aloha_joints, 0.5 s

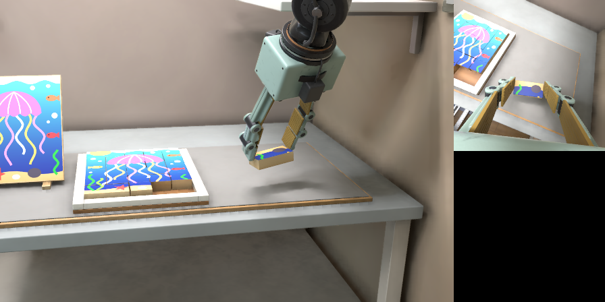R joints 49 45 107 74 27 46, 699 -552 845, 53 6 -85, 26 -96 10, 79. Torso joints 76. Base. Camera -298 -250 1164, 93 -20 -31, -20 -98 2
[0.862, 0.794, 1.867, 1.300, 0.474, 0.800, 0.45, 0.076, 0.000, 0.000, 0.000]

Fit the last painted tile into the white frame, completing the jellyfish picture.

[0.816, 0.728, 1.921, 0.972, 0.583, 0.466, 0.39, 0.076, 0.000, 0.000, 0.000]
